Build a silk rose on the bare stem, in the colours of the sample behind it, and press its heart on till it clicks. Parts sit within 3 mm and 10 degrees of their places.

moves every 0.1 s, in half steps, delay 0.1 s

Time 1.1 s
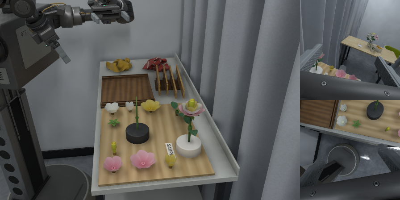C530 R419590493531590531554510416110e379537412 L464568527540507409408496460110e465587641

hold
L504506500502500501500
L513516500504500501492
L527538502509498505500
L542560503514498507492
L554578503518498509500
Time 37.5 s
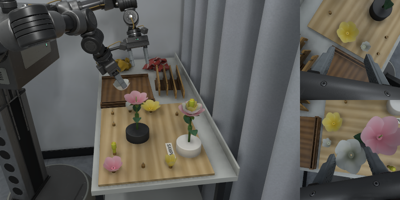C530 R471626507541589519542501409060e420549441 L488630561519589459409500458062e460569649

R518486470
R509494486
hold
hold
hold
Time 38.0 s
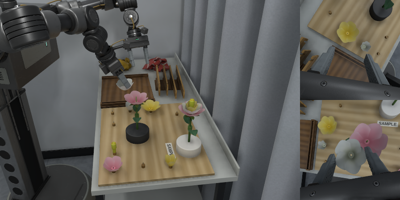C530 R474623502541589519542500409060e417548436 L488630562519589459409500458062e460569649

R509500493
R521502484
R541502471
R552502464
R546504468e501508496
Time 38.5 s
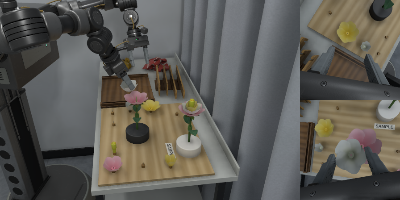C530 R480624498541589519542500409060e417549435 L488630562519589459409500458062e460569649

R529506479e501504498
R512508490
R503512497
R500516500
R500518500
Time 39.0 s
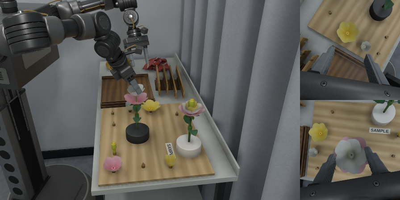C530 R485626494541589519542500409060e418552435 L488630562519589459409500458062e460569649

R500520500
R499520502
R500520500
R498516499
R498510499
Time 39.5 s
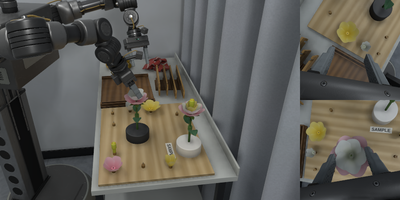C530 R485631494541589519542500409060e419555434 L488630562519589459409500458062e460569649

hold
hold
R500500500
R500500500500500500516
hold
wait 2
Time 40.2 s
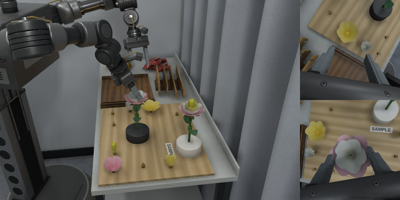C530 R485632494541589519542500409074e419556434 L488630562519589459409500458062e460569649

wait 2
R500496500
R500486500
R501472496500500500497
R511452481501506498500
R527438461499512497500
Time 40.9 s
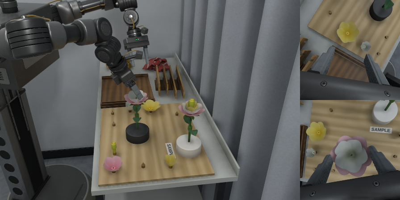C530 R485629494541589519542500409076e419554434 L488630562519589459409500458062e460569649

R544446440500520496497
R557468423500528496500
R560510416501532496497
R559546417500532496500e509532493
R552574423500530494497e514544492
